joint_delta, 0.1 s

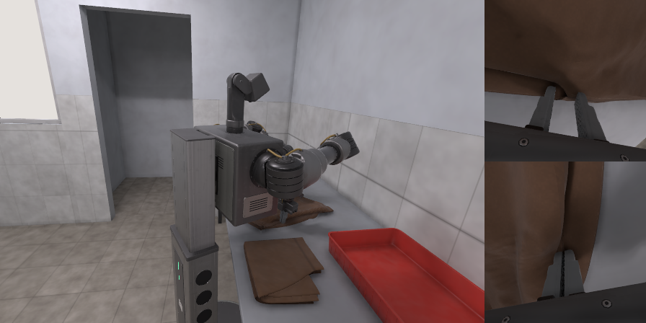R joints 98 -9 -123 112 -51 -6 17, 358 29 17, -1 9 -100, 17 -98 -9, 2. L joints 91 30 -116 94 -70 17 73, 465 242 22, -31 -5 -95, -94 -16 31, 28. Torso joints 715. Base. Camera -361 -717 638, 50 81 -30, 85 -52 4

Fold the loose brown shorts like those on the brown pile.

R499500499499500501499499 L499501500501501498501500 B500500500
